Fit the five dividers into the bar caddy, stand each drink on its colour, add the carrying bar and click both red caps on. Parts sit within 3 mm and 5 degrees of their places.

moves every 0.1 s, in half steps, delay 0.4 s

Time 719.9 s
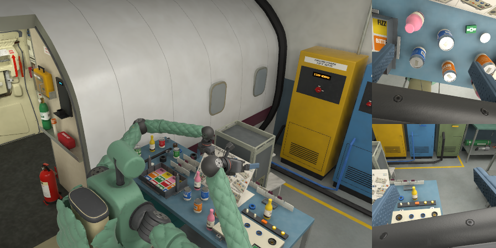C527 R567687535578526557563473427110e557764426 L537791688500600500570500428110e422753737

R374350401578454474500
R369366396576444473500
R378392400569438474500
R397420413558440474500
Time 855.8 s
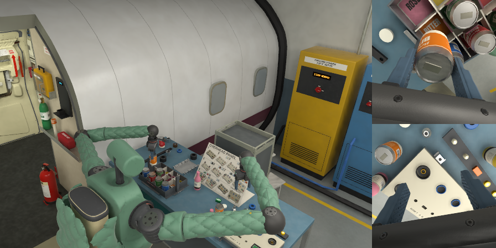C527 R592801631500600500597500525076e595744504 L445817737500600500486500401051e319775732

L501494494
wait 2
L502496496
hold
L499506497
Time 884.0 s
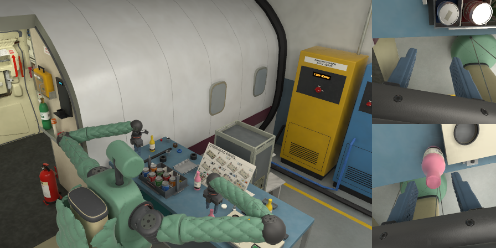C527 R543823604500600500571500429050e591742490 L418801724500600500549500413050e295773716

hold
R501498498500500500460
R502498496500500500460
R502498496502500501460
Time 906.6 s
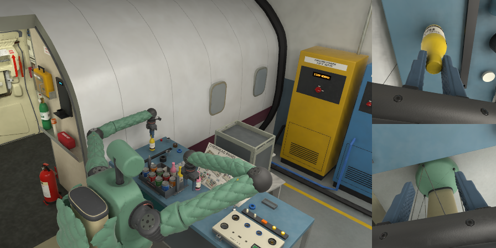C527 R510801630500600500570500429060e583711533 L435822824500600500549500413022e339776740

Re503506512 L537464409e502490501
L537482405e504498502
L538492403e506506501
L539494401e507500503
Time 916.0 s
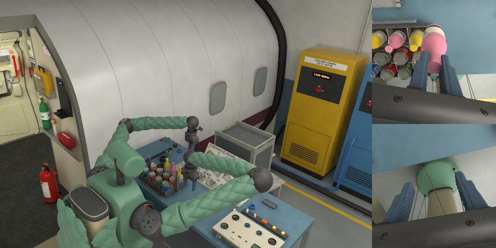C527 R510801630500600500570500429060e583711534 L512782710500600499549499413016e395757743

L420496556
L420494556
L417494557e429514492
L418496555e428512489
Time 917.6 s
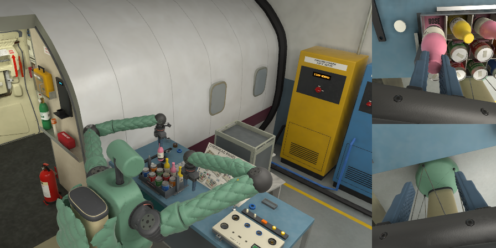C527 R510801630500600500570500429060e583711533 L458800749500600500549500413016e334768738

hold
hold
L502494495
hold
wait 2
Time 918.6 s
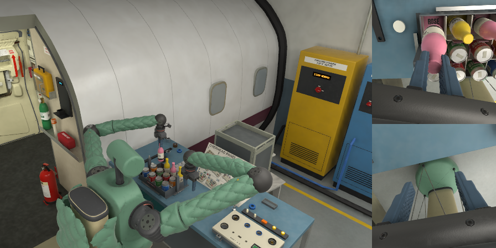C527 R510801630500600500570500429060e583711533 L458800749500600500549500413016e334768738

L499566497
L499564497e502516501
L500548496
L500536496
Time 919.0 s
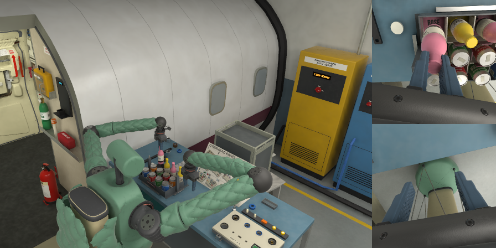C527 R510801630500600500570500429060e583711533 L458808749500600499549499413016e333770738

L500520496
L499508497500500500517
hold
hold
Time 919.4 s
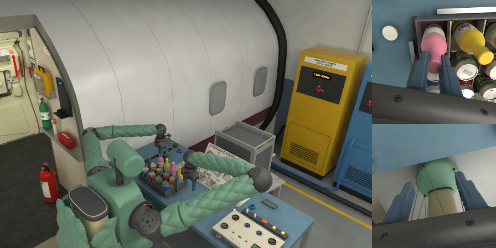C527 R510801630500600500570500429060e583711533 L458822749500600499549499413016e332774737

hold
hold
L500496496
hold
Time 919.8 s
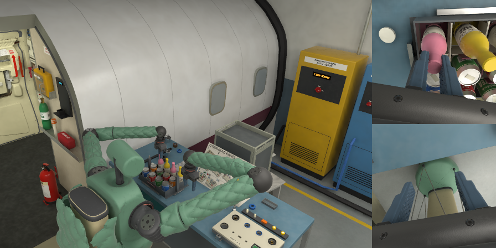C527 R510801630500600500570500429060e583711533 L458826749500600499549499413026e332775737

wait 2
L499474497
L500452496
L501440478500508500500
L501438459500520500500
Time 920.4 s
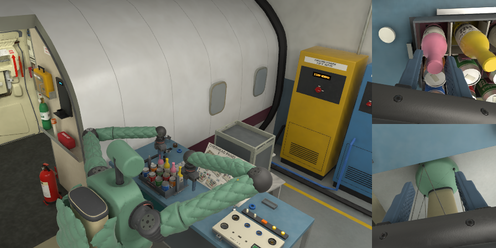C527 R510801630500600500570500429060e583711533 L458826749500600499549499413033e332775737

L500458436502528501500
L499482420502532501529e512490503
L500510419500532500500
L500530428500532500500
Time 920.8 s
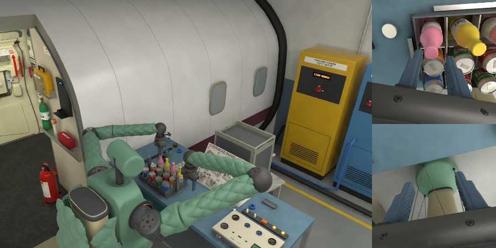C527 R510801630500600500570500429060e583711533 L458816746500600499545499411033e332773737

L500550447500532500500
L500562467498530499500
L499554482500524500500
L500538491500518500500
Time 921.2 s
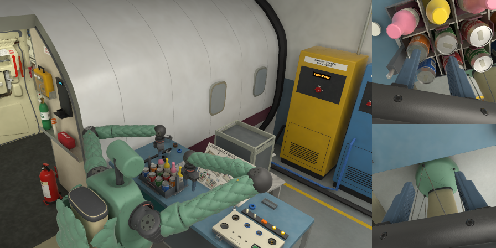C527 R510801630500600500570500429060e583711533 L458815730500600500522500403050e332771737

L500518496
hold
hold
L500522496501500498500
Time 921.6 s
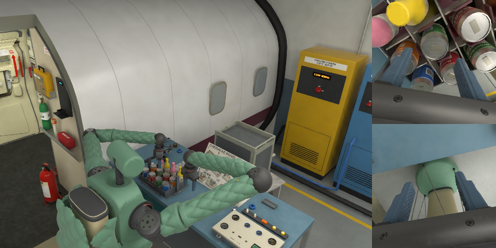C527 R510801630500600500570500429060e583711533 L458827724500600500502500400062e333775737

L500546496
L499544497
L501530498
L501516498
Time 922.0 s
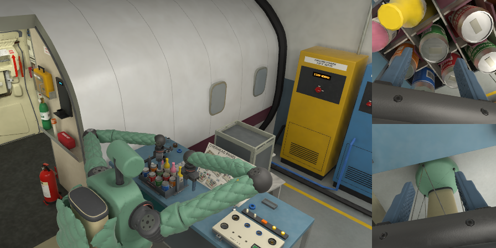C527 R510801630500600500570500429060e583711533 L458829724500600500500500400062e333776737

L499506497e512498503
hold
hold
hold
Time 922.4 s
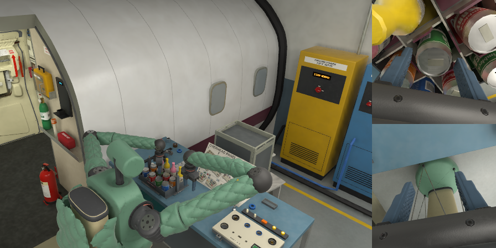C527 R510801630500600500570500429060e583711533 L458839724500600500499500400062e332779737

L501498498500500500483
hold
hold
hold
hold
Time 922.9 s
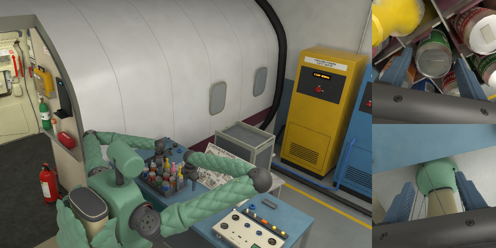C527 R510801630500600500570500429060e583712533 L458839724500600500499500400062e332779737

hold
L500494496500500500492
L498490495
hold
L500492496
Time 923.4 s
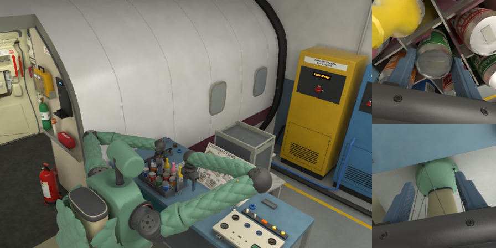C527 R510801630500600500570500429060e583712533 L458840724500600500499500400051e332779737

L500496496
L500500496
L499502497
L499500497
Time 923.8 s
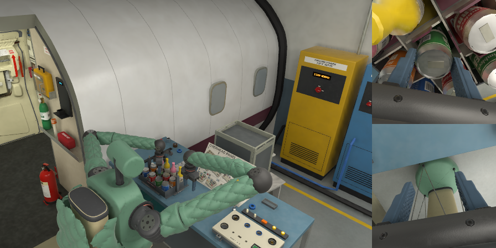C527 R510801630500600500570500429060e583712533 L458839724500600500499500400051e332779737

L499498497500500500510
L502498496500500500509
hold
L499496497
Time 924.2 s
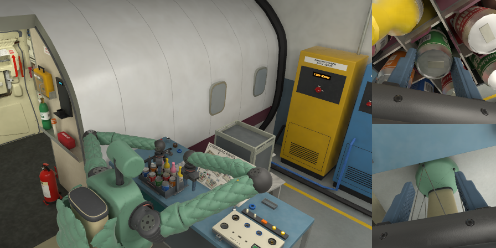C527 R510801630500600500570500429060e583712533 L458840724500600500499500400051e332779737

hold
hold
hold
hold
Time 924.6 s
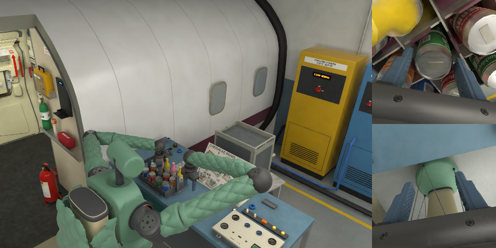C527 R510801630500600500570500429060e583712533 L458840724500600500499500400060e332779737

hold
L502478496
L498460495
L486448483
L471448467
L460466453
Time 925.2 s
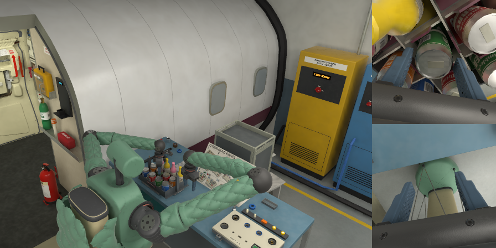C527 R510801630500600500570500429060e583712533 L458839724500600500499500400060e332779737

L452486447500500500503
L457498454
L471498467e485494493
L485498480
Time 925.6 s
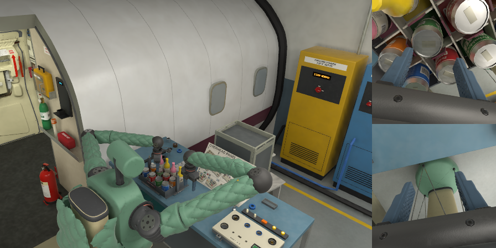C527 R510801630500600500570500429060e583712533 L454829719501600500499500400060e329777736

hold
hold
hold
hold
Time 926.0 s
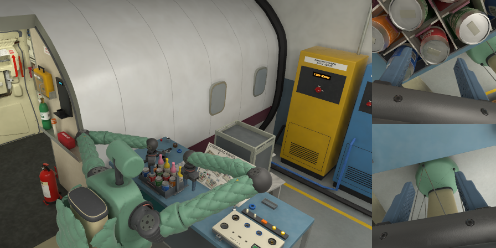C527 R510801630500600500570500429060e583712533 L446829711501600500499500400063e322776733

hold
L499522497502500501500
L499546497
L499544497
L501530498
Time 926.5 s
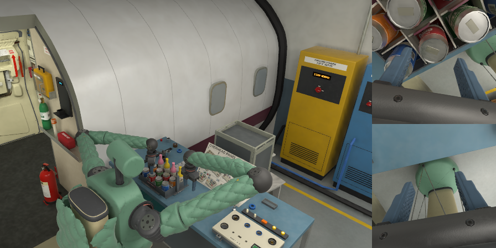C527 R510801630500600500570500429060e583711533 L445829710500600500499500400063e321776733

L501516498
L499506497
L499500497
hold
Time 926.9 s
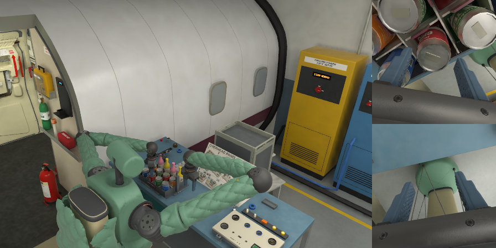C527 R510801630500600500570500429060e583711533 L445837710500600500499500400063e321778733

L502498496499500502482
hold
hold
L499496497
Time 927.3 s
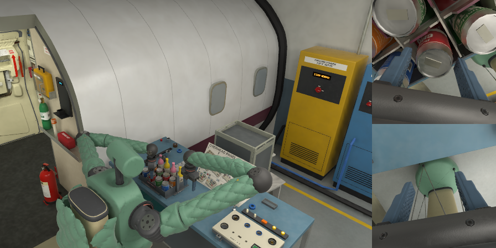C527 R510801630500600500570500429060e583711533 L445839711500600500499500400063e321779733

hold
L499492497503500499492
L498490499
L498492499500500500500
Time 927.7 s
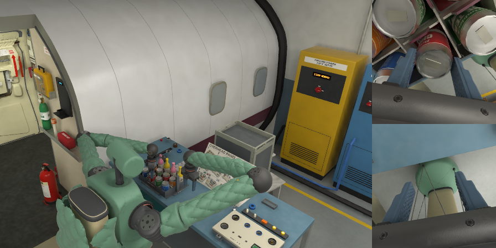C527 R510801630500600500570500429060e583711533 L445839710499600500499500400051e322779733

L498494499
L498498499
L499502497
hold
